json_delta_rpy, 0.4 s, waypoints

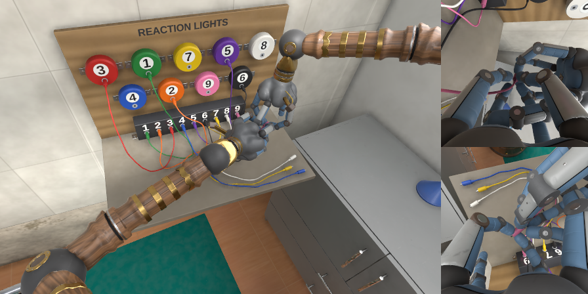R 728 -215 161, -11 16 -98, 84 54 -1, 7, tips 0 -13 163, 115 0 177, 0 13 163, -115 0 177. L 707 -184 174, 51 -79 -35, 73 18 67, 18, tips 0 18 179, 19 0 179, 0 -19 179, -19 0 179. Base. Camera 169 184 821, 60 -24 -77, -33 -94 4

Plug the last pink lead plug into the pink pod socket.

{"right": {"position": {"x": 0.1, "y": -0.1, "z": 0.0}, "grip": 0.00, "thumb": {"thumb_x": 0.0, "thumb_y": 7.4, "thumb_z": -5.0}, "index": {"index_x": 0.8, "index_y": 0.1, "index_z": -0.5}, "middle": {"middle_x": 0.1, "middle_y": -11.6, "middle_z": -7.9}, "ring": {"ring_x": -0.6, "ring_y": 0.0, "ring_z": 0.1}}, "left": {"position": {"x": 0.0, "y": 0.2, "z": 0.1}, "grip": 0.00, "thumb": {"thumb_x": 0.0, "thumb_y": -9.6, "thumb_z": -0.7}, "index": {"index_x": -10.5, "index_y": 0.0, "index_z": -0.6}, "middle": {"middle_x": 0.0, "middle_y": 9.5, "middle_z": -0.6}, "ring": {"ring_x": 10.5, "ring_y": 0.0, "ring_z": -0.6}}, "base": {"forward": -0.1, "left": 0.1, "turn_left": 0.0}}
